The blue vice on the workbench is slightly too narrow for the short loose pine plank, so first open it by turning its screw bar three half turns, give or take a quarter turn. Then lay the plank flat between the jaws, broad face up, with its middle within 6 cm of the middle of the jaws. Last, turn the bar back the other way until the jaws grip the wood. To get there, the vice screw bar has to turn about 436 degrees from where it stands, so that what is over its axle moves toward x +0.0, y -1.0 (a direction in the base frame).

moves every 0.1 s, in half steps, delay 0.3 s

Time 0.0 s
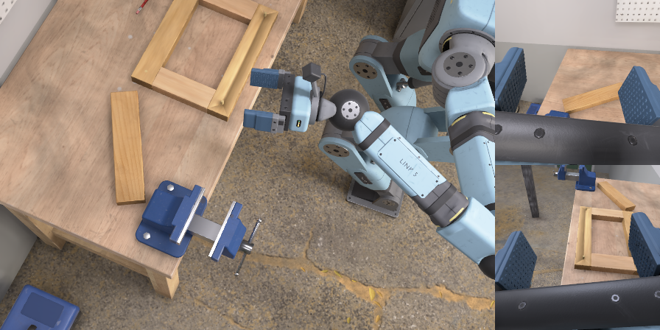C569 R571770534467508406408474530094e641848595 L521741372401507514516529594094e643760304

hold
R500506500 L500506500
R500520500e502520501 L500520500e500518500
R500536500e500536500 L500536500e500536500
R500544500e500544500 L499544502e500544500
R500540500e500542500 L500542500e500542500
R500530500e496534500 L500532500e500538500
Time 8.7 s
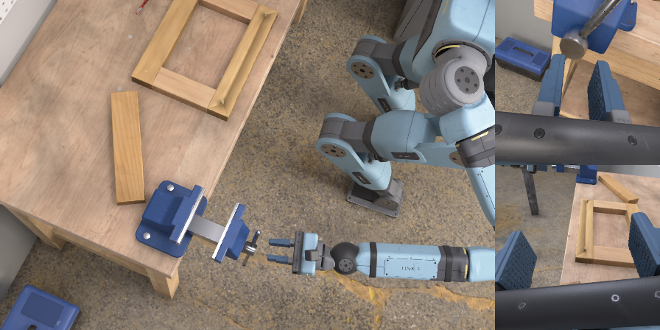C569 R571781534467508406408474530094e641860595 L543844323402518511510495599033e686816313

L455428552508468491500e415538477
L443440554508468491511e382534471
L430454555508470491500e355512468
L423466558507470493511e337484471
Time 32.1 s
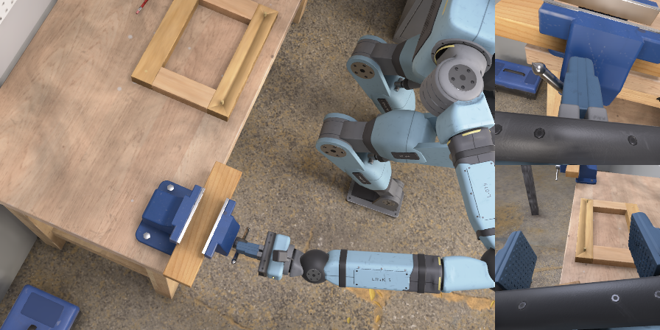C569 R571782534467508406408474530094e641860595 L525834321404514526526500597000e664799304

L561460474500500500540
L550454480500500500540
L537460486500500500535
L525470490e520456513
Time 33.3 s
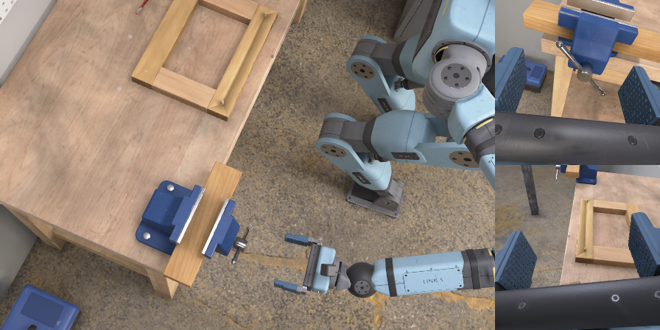C569 R571781534467508406408474530094e641860595 L546822312404514525526500597094e683779311

hold
hold
hold
hold
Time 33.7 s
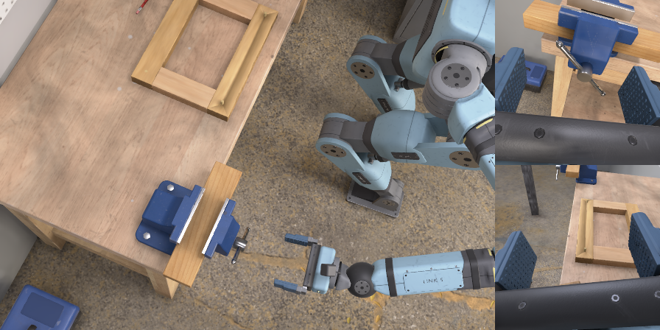C569 R571781534467508406408474530094e641860595 L546822312404514525526500597094e683779311

hold
hold
hold
hold
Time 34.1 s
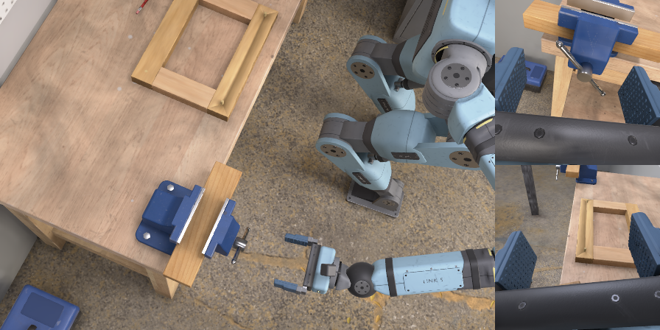C569 R571781534467508406408474530094e641860595 L546822312404514525526500597094e683779311

done
